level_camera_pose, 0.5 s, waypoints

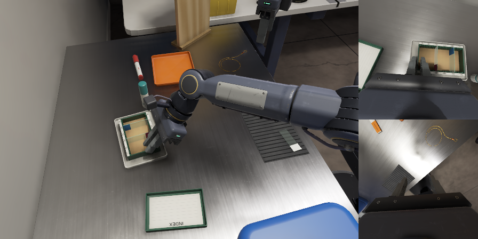R 221 414 669, -2 100 0, 49 0 87, 60. L -106 583 413, -59 79 -19, -32 -1 95, 12. Camera 627, -3 76 65, 100 4 0
R555604417498600500549500587060 L473646353441579481468499595012

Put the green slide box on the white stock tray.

L480625356441579481468499595052
